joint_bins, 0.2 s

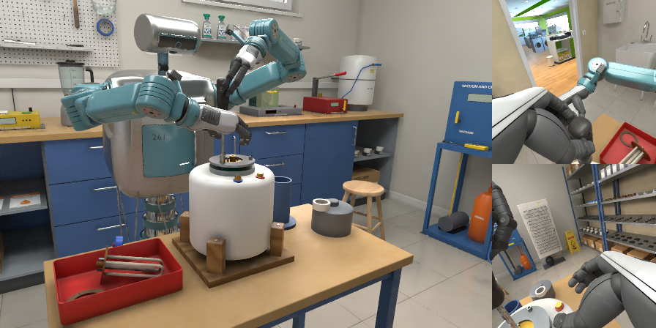R joints 99 15 -71 43 133 -75 -1, 597 -5 1090, -58 58 -57, 71 70 0, 45, tips 15 17 124, 21 77 126, 4 77 125. L joints 129 37 -88 95 112 -58 50, 511 25 1198, -21 -50 -84, -92 40 -1, 22, tips 21 -25 125, 21 -64 124, 4 -60 124. Torso joints 246. Base. Camera 1330 -410 1243, -82 51 -26, 52 85 3

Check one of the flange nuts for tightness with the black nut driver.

128 128 128 127 128 128 128 122 128 128 128 128 128 128 128 128 128 113 120 143 105 149 113 80 18 128 128 128 128 128 128 128 128 128 128 128 128 128
